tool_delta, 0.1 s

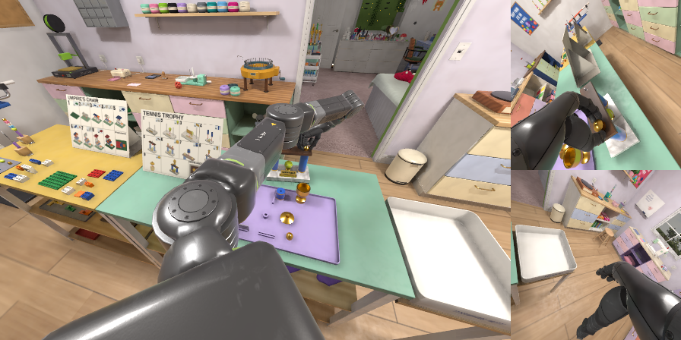R 503 231 -87, 0 100 0, 91 0 41, 96, tips 15 -12 123, 21 106 124, 4 106 125, -13 107 122, -28 104 102. L 214 445 627, 0 100 1, 99 0 -16, 22, tips 15 -29 125, 23 -66 125, 6 -65 126, -9 -40 66, -22 -39 60. Base. Head 66 42. Camera 611, -1 68 73, 100 2 0

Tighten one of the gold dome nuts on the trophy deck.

R500500500500500500500t500500500 L500500500500500530494t500499500i500504500m500503500r500500500l500500500 B500500500
